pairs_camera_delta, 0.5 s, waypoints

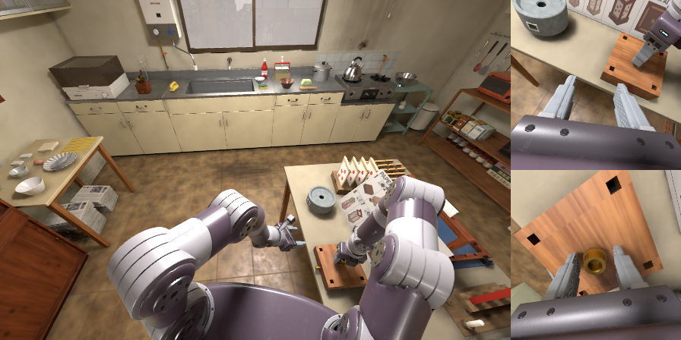R 374 389 794, 1 70 72, 97 18 -19, 50. L 175 279 772, 71 25 65, 37 66 -65, 57. Base. Camera 1670, 0 -70 -71

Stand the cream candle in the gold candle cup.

R: position x=-6 y=-46 z=-35 rotation rx=+1.8 ry=+0.9 rz=-0.2 | L: position x=+0 y=+0 z=+0 | base forward=+0 left=+0 turn_left=+0.0
